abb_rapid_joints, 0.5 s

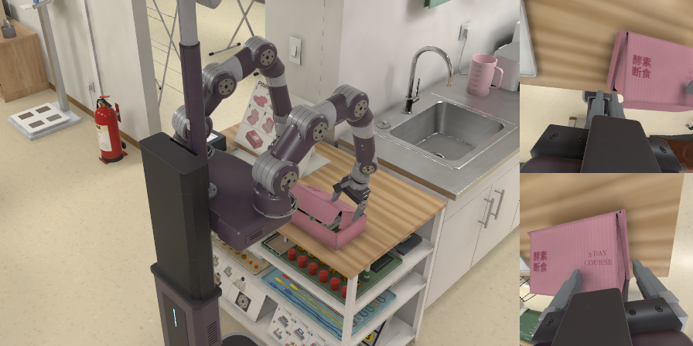R joints 4 46 27 91 41 25 -42, 436 -156 140, -4 28 -96, -2 -96 -28, 92. L joints -11 39 18 110 31 14 -19, 402 93 185, 0 -12 -99, 0 -99 12, 13. Torso joints 878. Base. Camera -870 -1142 1393, 56 61 -57, 73 -68 -1
T_ROB_R: MoveAbsJ [4.2,45.8,27.2,91.0,40.5,24.9,-41.6], vmax, fine, tool0;
T_ROB_R: g_MoveTo 91.9;
T_ROB_L: MoveAbsJ [-11.3,39.2,17.5,110.1,30.7,13.7,-18.5], vmax, fine, tool0;
T_ROB_L: g_MoveTo 12.7;
Set_torso [878.4];
Set_base [0.0,0.0,0.0];

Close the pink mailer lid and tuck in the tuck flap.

T_ROB_R: MoveAbsJ [4.1,46.0,27.5,90.9,40.9,24.4,-42.0], vmax, fine, tool0;
T_ROB_L: MoveAbsJ [-23.1,46.1,17.2,121.5,3.6,-5.0,19.5], vmax, fine, tool0;
T_ROB_L: g_MoveTo 0.0;
Set_base [0.2,0.2,0.0];
